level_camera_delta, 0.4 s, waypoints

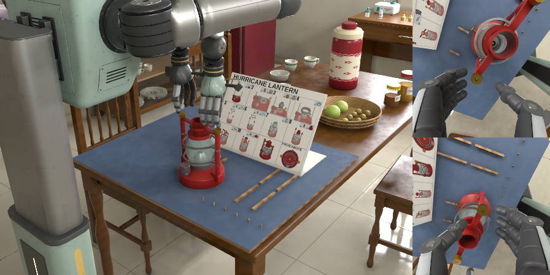R 11 594 1346, 0 100 0, -33 0 -94, 50, tips 0 -34 145, 23 32 147, 0 33 147, -23 33 147. L -98 594 1463, 0 100 0, -32 0 -95, 50, tips 0 35 145, 23 -33 146, 0 -33 146, -23 -33 146. Base. Camera 863, -1 44 90, 100 3 0

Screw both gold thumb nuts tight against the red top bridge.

R498501494500426500492t500505500i500497500m500497500r500497500 L505500508500426500492t500495500i500504500m500504500r500504500 B500500500
